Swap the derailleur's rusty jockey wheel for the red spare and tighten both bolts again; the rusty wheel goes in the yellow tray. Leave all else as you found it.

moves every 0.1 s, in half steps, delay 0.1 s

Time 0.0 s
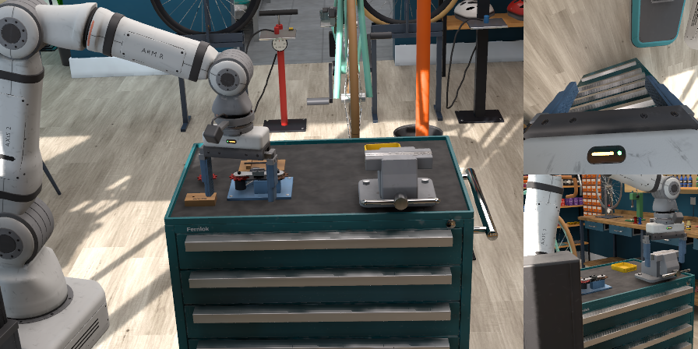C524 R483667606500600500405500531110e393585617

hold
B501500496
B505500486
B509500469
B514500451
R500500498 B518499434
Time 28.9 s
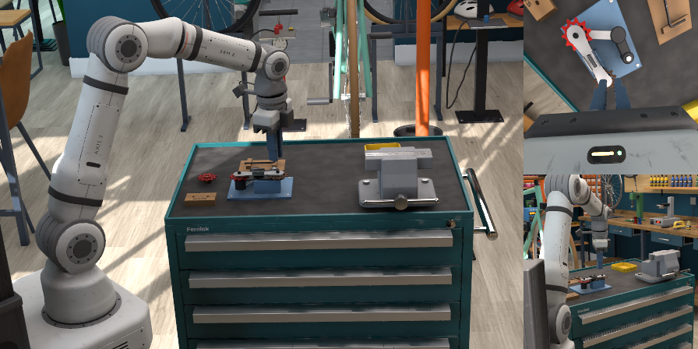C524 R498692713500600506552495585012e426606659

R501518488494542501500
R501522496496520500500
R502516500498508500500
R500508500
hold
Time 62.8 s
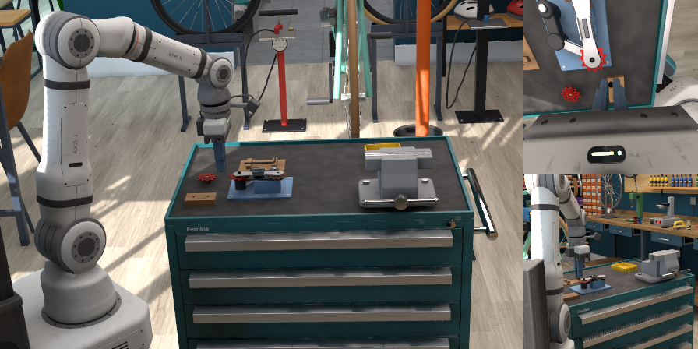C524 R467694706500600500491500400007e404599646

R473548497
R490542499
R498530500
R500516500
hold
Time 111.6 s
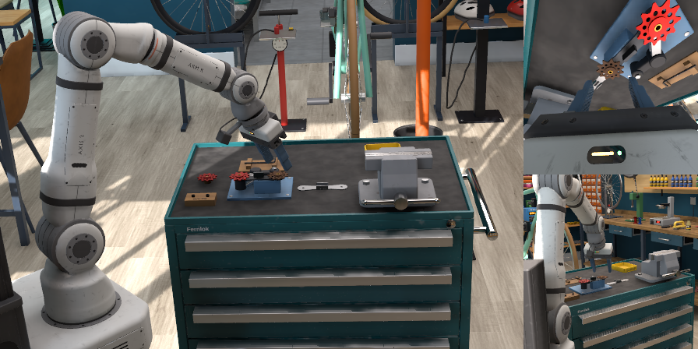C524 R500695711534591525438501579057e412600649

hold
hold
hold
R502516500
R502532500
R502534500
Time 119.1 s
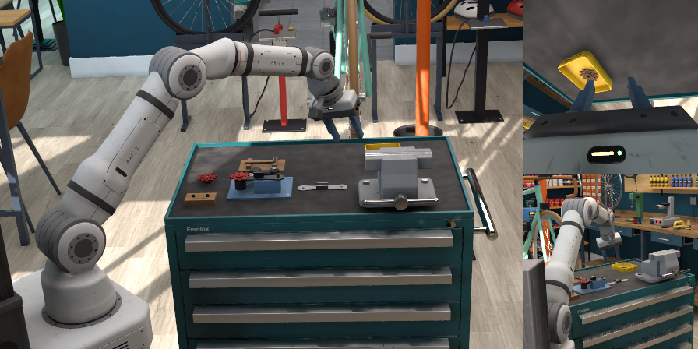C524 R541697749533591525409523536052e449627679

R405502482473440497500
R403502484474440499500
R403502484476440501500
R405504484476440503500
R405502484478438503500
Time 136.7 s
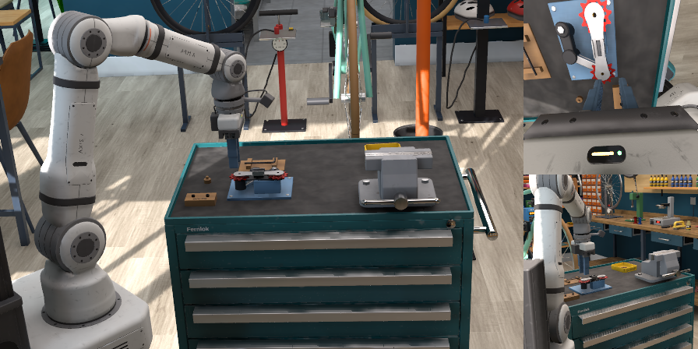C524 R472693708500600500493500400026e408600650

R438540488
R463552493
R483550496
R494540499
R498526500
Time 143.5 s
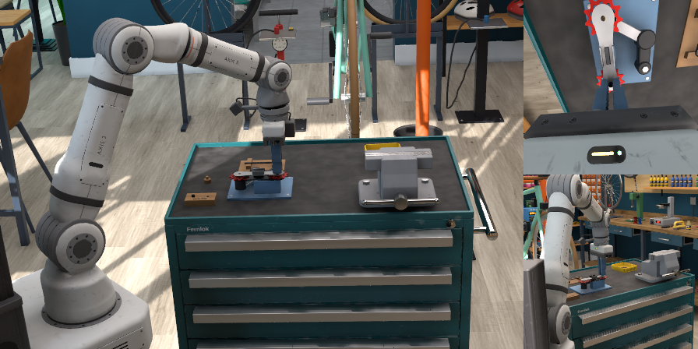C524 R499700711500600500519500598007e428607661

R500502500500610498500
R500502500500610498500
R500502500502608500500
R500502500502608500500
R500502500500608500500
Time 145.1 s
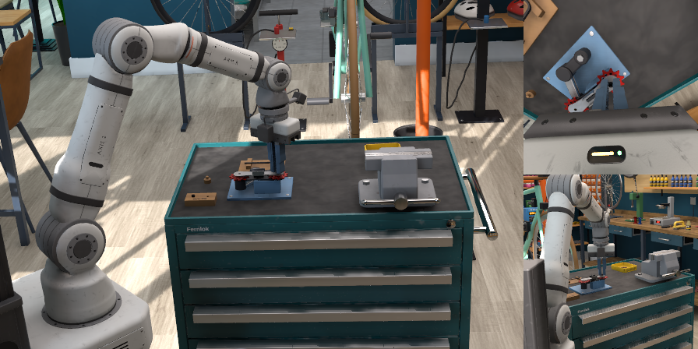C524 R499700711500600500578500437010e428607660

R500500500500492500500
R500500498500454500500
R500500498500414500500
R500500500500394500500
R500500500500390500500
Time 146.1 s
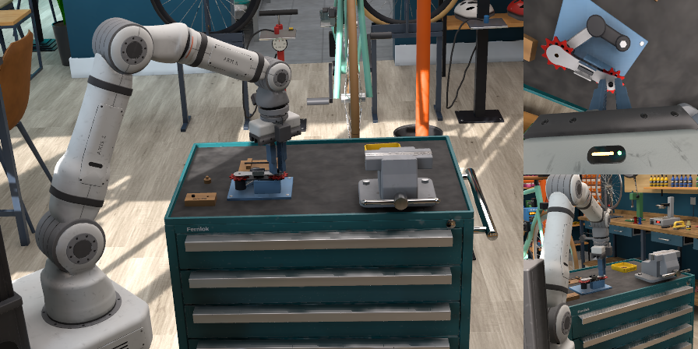C524 R499700711500600500580500560013e428607660

R500500500500390502500
R500500500500390500500
R500500500500390500500
R498500500500388500500
R500500500500388500500
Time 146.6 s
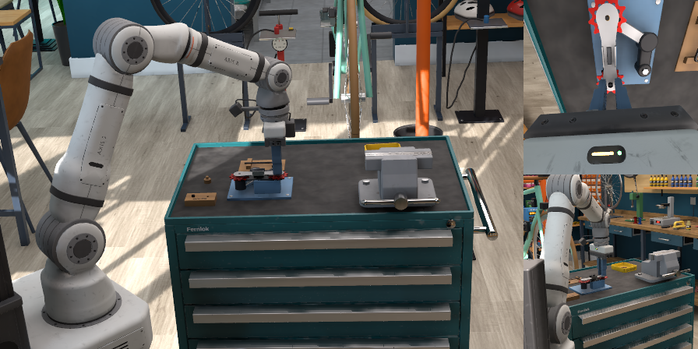C524 R499700711500600500493500600013e428607660

R500500500500390500500
R500498498500390500500
R500500498500390500500
R500500500500390500500
R500500500500390500500
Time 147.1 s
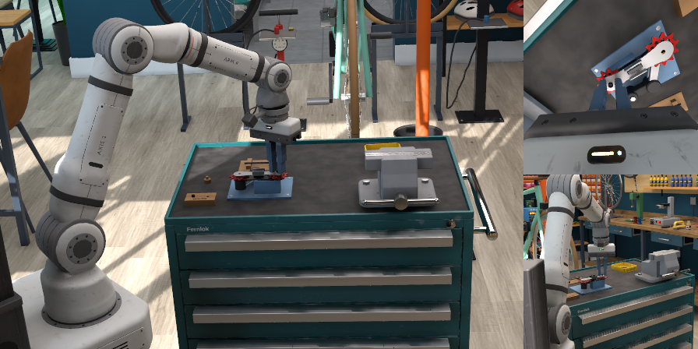C524 R499700710500600500412500547013e428607660

R500500500500390500500
R500500500500390500500
R500500500500390500500
R500498500500390500500
R500498500500390500500
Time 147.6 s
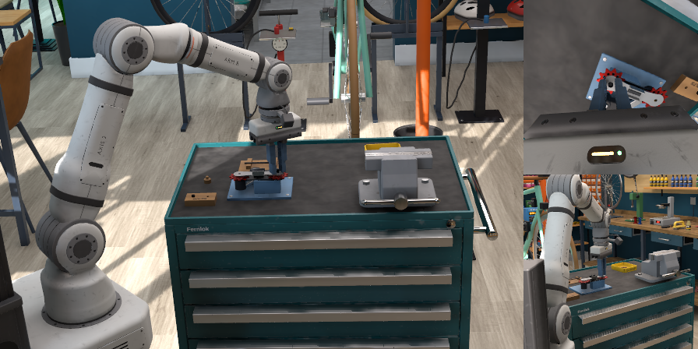C524 R499700711500600500413500450013e428607660

R500500500500390500500
R500500500500396500500
R500500500500434500500
R500500500500474500500
hold
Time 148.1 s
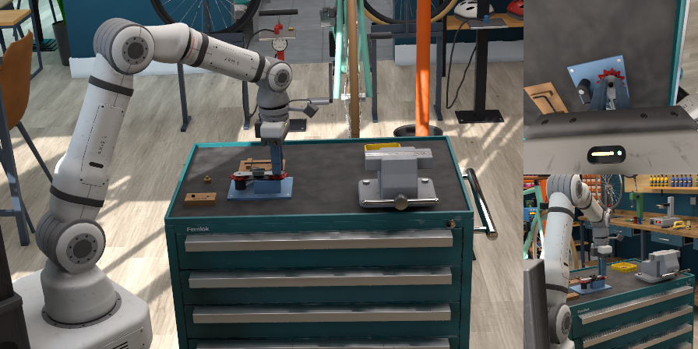C524 R499700711500600500480500402013e428607661

hold
R500498498500502500487
hold
hold
hold
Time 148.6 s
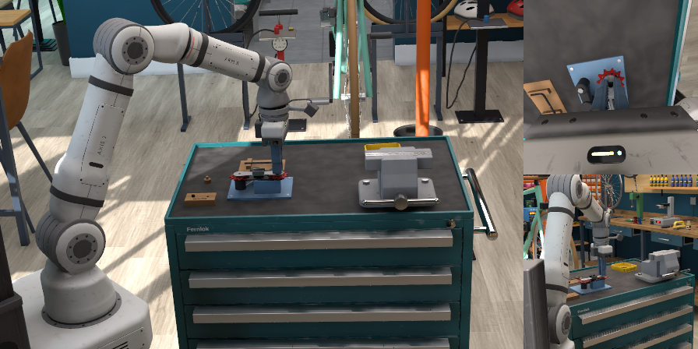C524 R499700711500600500485500401008e428607660

R500500500500508500500
R500500500500544498500
R500500500500584498500
R500500500500606500500
R500500500500610500500
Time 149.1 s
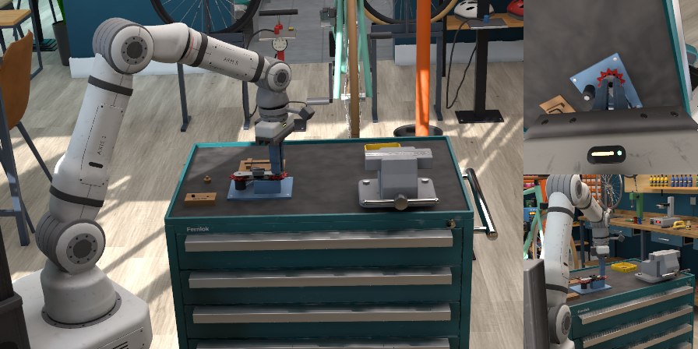C524 R499700711500600500447500415007e428607660

R500500500500610500500
R500500500500610500500
R500500500500610500500
R500500500500610500500
R500500500500610500500
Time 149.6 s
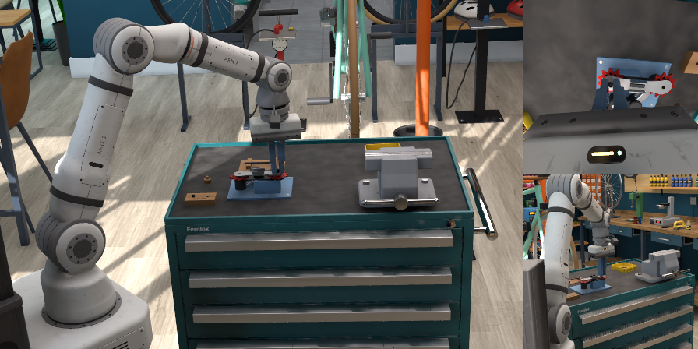C524 R499700711500600500401500490007e428607661

R500500500500610500500
R500500500500610498500
R500500500500612498500
R500500500502612500500
R500500500502610500500
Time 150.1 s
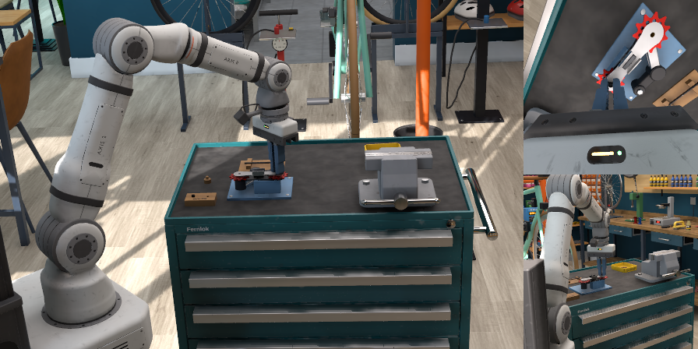C524 R499700711500600500447500585007e428607661

R500500500500610500500
R500500500500610500500
R500500500500610500500
R500500500500610500500
R500500500500610500500
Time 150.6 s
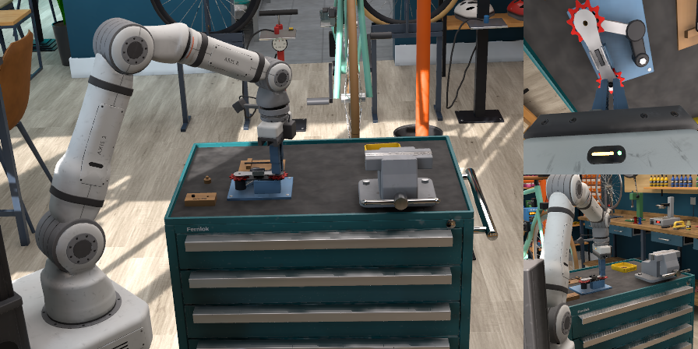C524 R499700711500600500543500590007e428607660

R500500500500610500500
R500500500500610500500
R500500500500610500500
R500500500500610498500
R500500500500610498500
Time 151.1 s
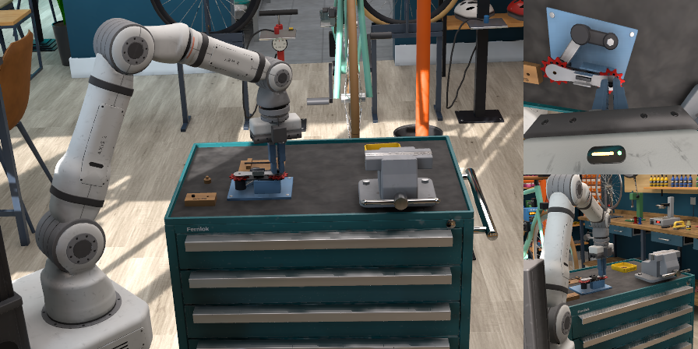C524 R499700711500600500599500512007e428607661

R500500500500612500500
R500500500500604500500
R500500500500566500500
hold
hold
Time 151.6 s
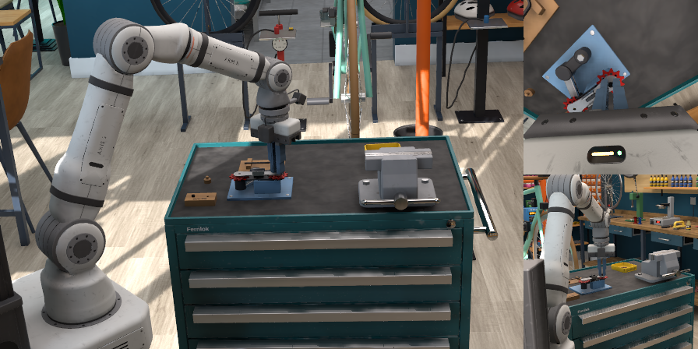C524 R499700711500600500579500439007e428607661

hold
R500500500500500500510
R500500500500500500506
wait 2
R500500500500476500500
R500500498500434500500
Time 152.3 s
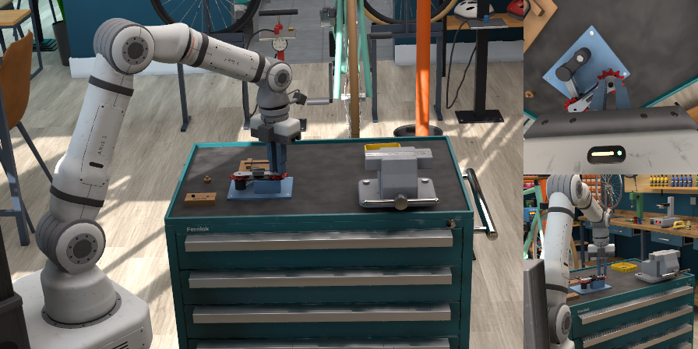C524 R499700711500600500578500438013e428607661

R500500500500402500500
R498498500500392500500
R498498500500390500500
R500500500500390500500
R500500500500390500500
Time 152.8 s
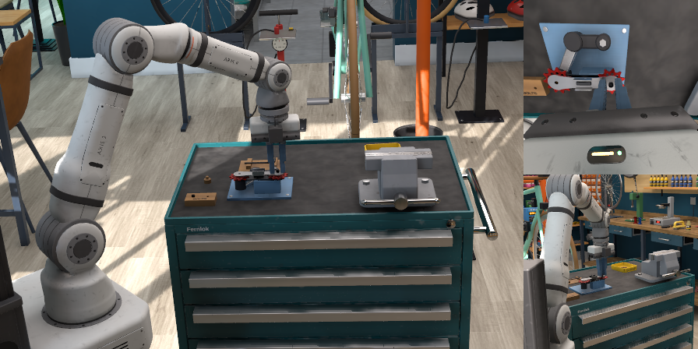C524 R499700711500600500599500513013e428607660

R500500500500390500500
R500500498500388502500
R500500498500388502500
R500500500500390500500
R500498500500390500500
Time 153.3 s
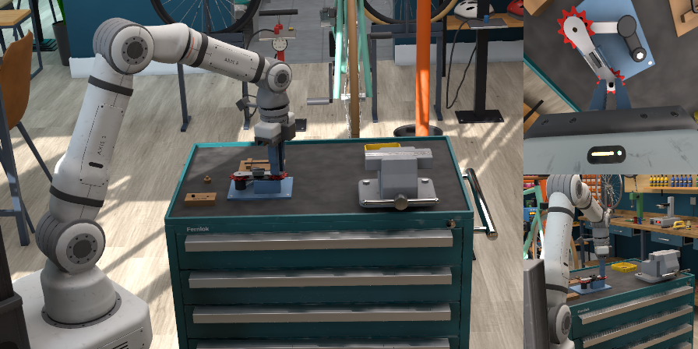C524 R499700710500600500541500591013e428607660

R500498500500390500500
R500500500500390500500
R500500500500390500500
R500500500500390500500
R500500500500390500500
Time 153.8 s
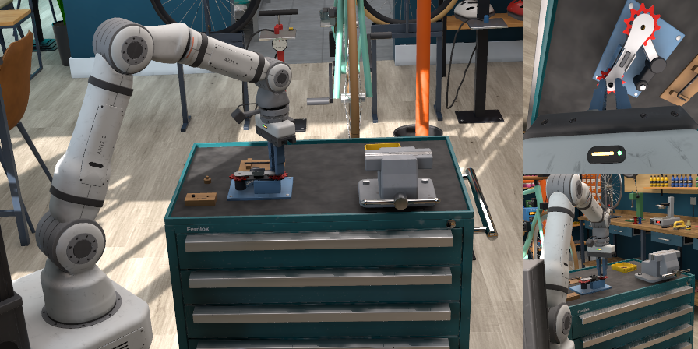C524 R499700711500600500445500584013e428607660

R500500500500390500500
R500498500500390500500
R500500500500390500500
R500500500500390500500
R500500500500388500500
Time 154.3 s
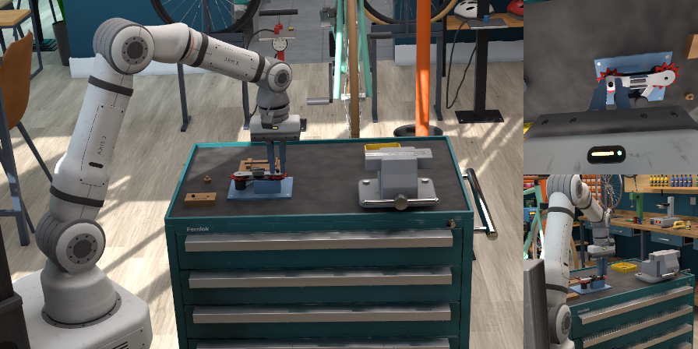C524 R499700711500600500400500499013e428607660

R500500500500388500500
R500500498500390500500
R500500498500390498500
R500498500500390498500
R498498500500414500500
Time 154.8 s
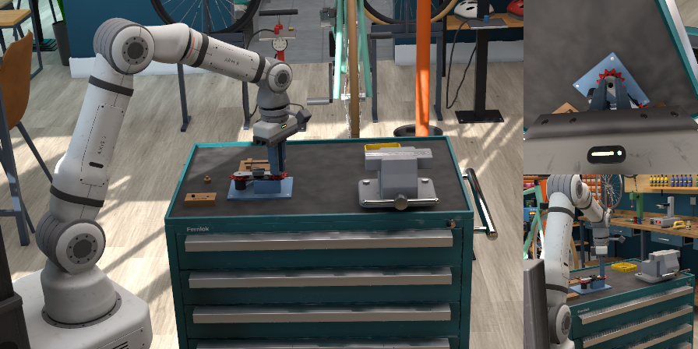C524 R499700710500600500448500415013e428607660

R500500500500456500500
hold
hold
R500500500500502500487
hold
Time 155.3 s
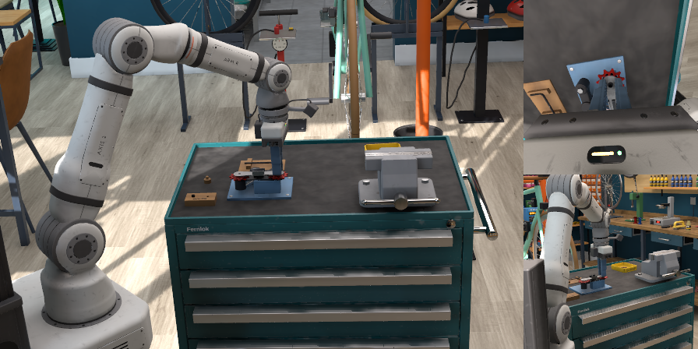C524 R499700710500600500485500401013e428607660

hold
hold
R500498500500506500500
R500498500500544500500
R500498500500586500500
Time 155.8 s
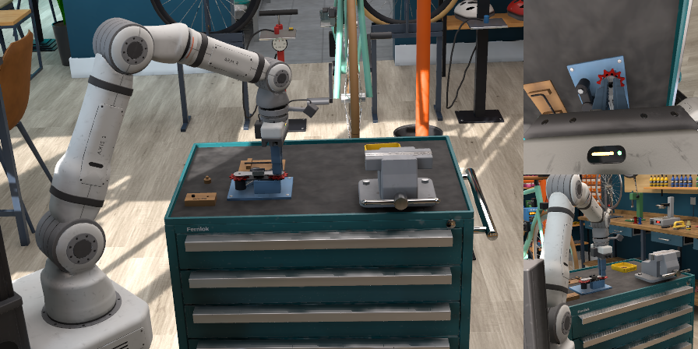C524 R499700711500600500483500401007e428607660

R500498500500606500500
R500498500500610500500
R500498500500610500500
R500498500500610500500
R500498500500610500500
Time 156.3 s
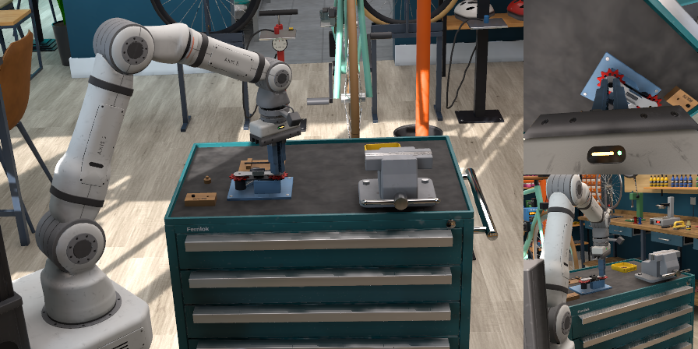C524 R499700711500600500418500443007e428607660

R500498500500610500500
R500498500500610500500
R500498500500610500500
R500498500500610500500
R500498500500610498500
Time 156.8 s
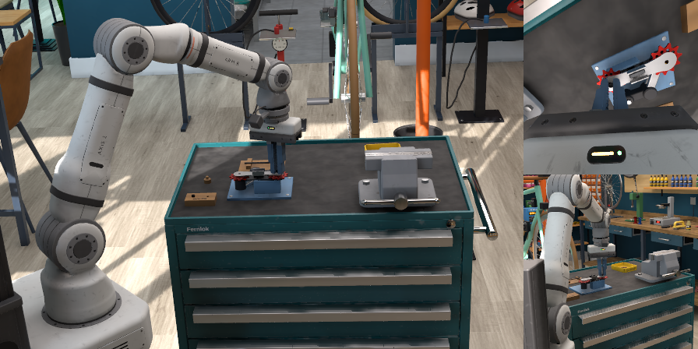C524 R499700711500600500412500548007e428607661

R500498500500610498500
R500498500500610500500
R500498500502612500500
R500498500502612500500
R500498500500610500500
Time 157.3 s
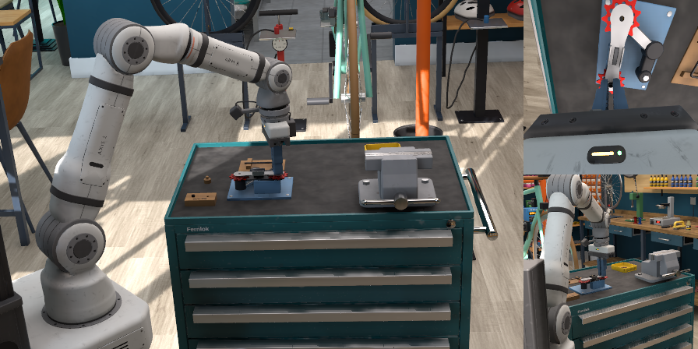C524 R499700711500600500484500599007e428607661

R500498500500610500500
R500498500500610500500
R500498500500610500500
R500498500500610500500
R500498500500610498500
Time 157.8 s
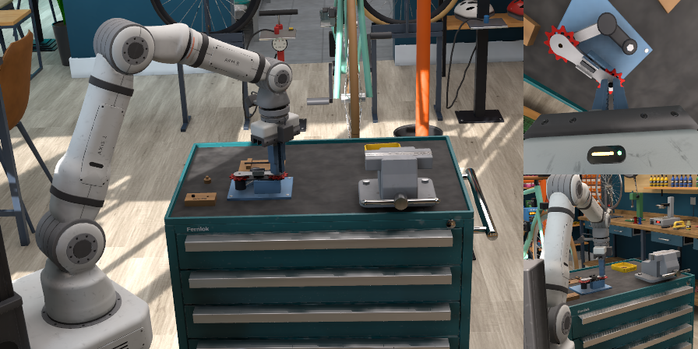C524 R499700711500600500581500558007e428607661

R500498500500610498500
R500498500500610500500
R500498500500610500500
R500498500500604500500
R500498500500566500500
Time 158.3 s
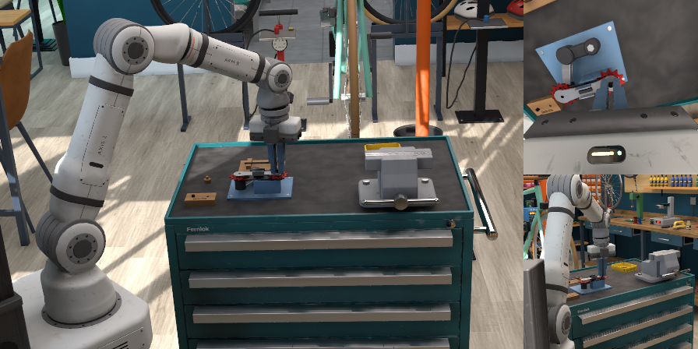C524 R499700711500600500593500463007e428607661

R500498500500526500500
hold
hold
hold
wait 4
R498496500500500498510
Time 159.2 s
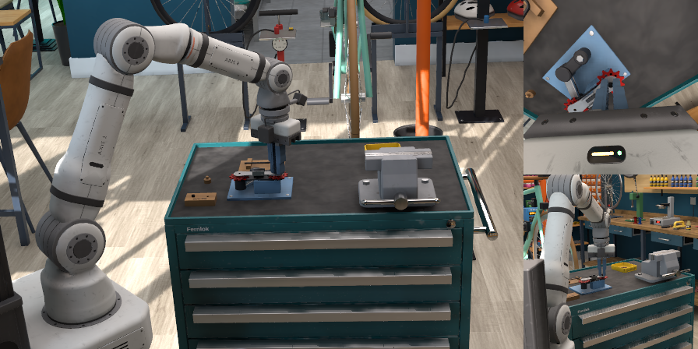C524 R499700711500600500578500437007e429607661

R498496500500500498506
hold
hold
R500502500500476502500
R500500498500432502500
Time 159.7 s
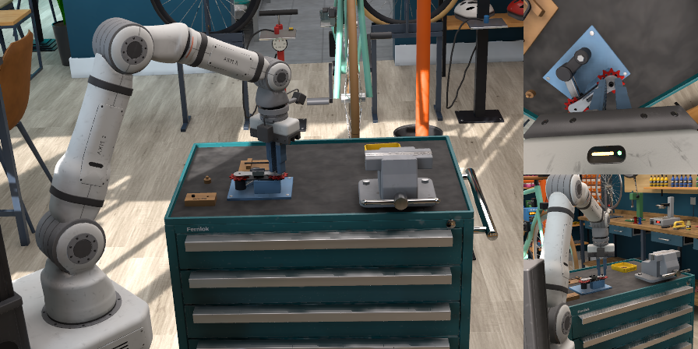C524 R499700711500600500578500437013e428607660

R500500498500402500500
R500500500500392500500
R500500500500390500500
R500500500500390500500
R500498500500390500500
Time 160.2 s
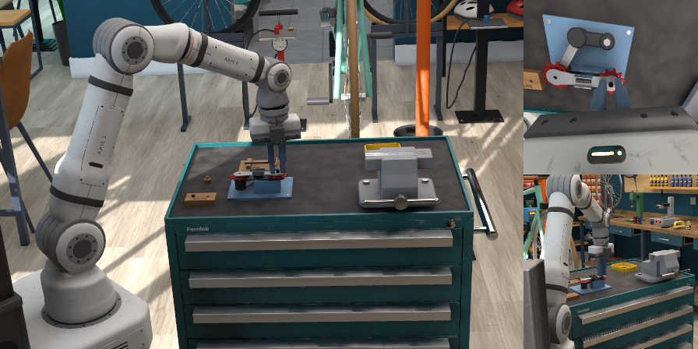C524 R499700711500600500597500523013e428607660

R500498500500388500500
R500500500500388500500
R500500500500390500500
R500500500500390500500
R500500500500390500500
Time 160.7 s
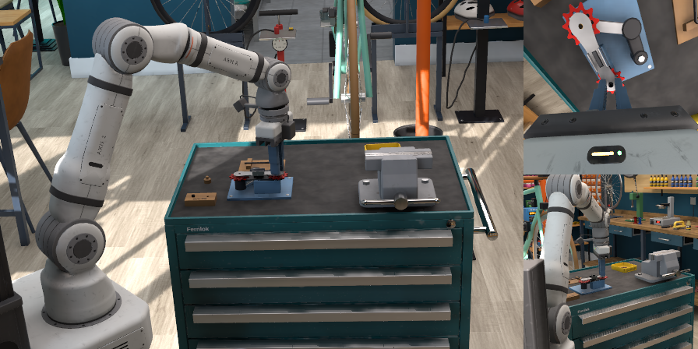C524 R499700711501600500532499595013e428607660

R500500500498390500500
R500498500498390500500
R500500500500390500500
R500500498500390502500
R500500498500390500500
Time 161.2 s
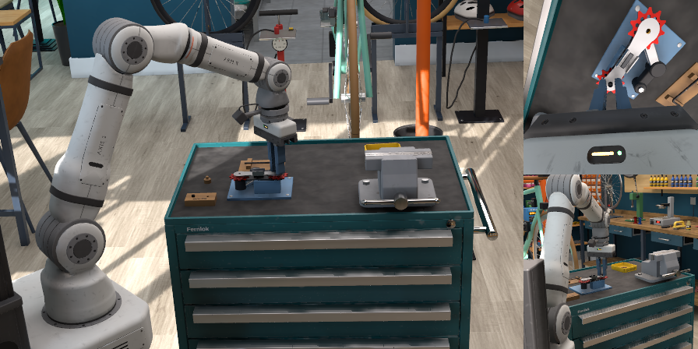C524 R499700711500600500437500578013e428607660

R500500500500390500500
R498498500500390500500
R500498500500390500500
R500500500500390500500
R500500500500390500500
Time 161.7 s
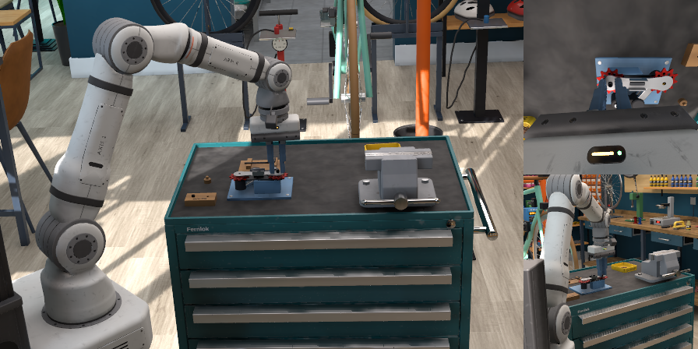C524 R499700711500600500401500489013e428607660

R500500500500388500500
R500500500500388500500
R500500500500390500500
R500500500500390500500
R500498500500414500500
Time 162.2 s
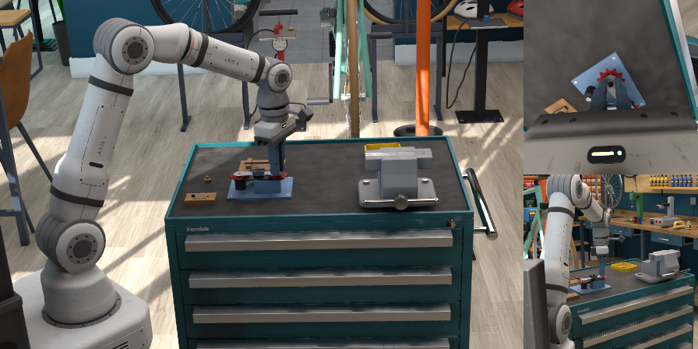C524 R499700711500600500457500410013e428607660

R500498500500456500500
hold
hold
R500500498500502498487
hold
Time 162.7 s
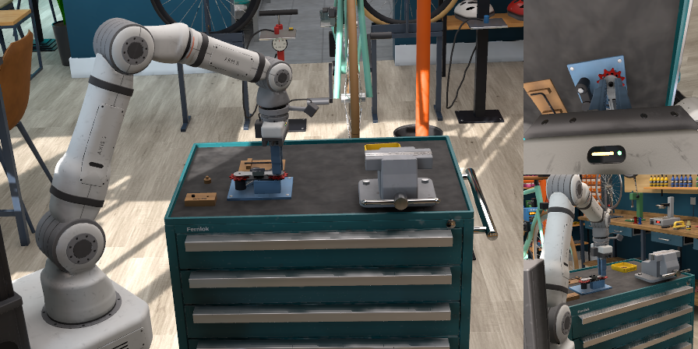C524 R499700711500600500485500401013e428607661

R498500500500500500500
hold
R500500500500508500500
R500500500500544500500
R500500500500584500500
